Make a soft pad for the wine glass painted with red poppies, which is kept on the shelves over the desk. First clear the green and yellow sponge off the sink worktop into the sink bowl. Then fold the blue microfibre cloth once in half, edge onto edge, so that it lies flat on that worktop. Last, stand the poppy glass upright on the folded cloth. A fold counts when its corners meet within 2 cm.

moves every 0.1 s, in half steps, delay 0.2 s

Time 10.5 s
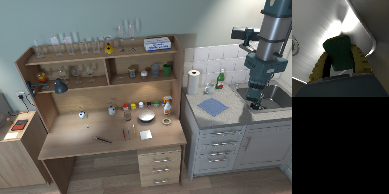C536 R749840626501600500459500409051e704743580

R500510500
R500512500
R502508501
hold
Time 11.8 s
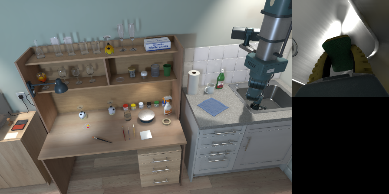C536 R749842626501600500459500409050e705742582

R500500500500500500525
hold
hold
hold
hold
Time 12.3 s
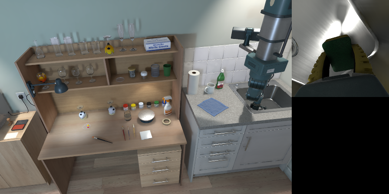C536 R750842626501600500459500409062e705742582

hold
R500474500
R498444499
R498420496500502500500
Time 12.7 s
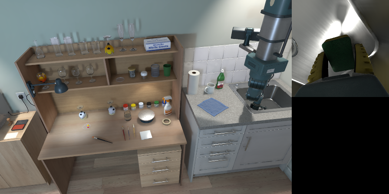C536 R749842626501600500459500409076e705742582

R497408498
R496398500
R494396499499502502500
R488398497499504502500
